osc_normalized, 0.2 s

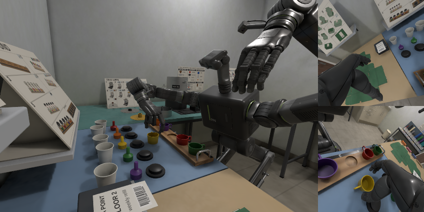R 540 -92 70, -1 0 -100, -33 95 1, 73, tips 15 2 125, 24 91 125, 7 91 126, -10 40 66, -22 39 59. L 516 300 303, 0 -1 -100, -100 0 0, 96, tips 15 12 123, 21 -106 124, 4 -106 125, -13 -107 122, -28 -104 102. Base. Camera 914 475 327, -56 -80 -21, -82 57 3

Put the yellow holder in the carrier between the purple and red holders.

[0.029, 0.023, -0.031, 0.005, -0.010, 0.213, -0.54, 0.000, 0.000, 0.000, 0.000, 0.000, 0.000, 0.000, 0.000, 0.000, 0.000, 0.000, 0.000, 0.000, 0.000, 0.000, 0.001, 0.005, -0.002, 0.000, 0.000, 0.000, -1.00, 0.000, 0.000, 0.000, 0.000, 0.000, 0.000, 0.000, 0.000, 0.000, 0.000, 0.000, 0.000, 0.000, 0.000, 0.000, 0.000, 0.000, 0.000]
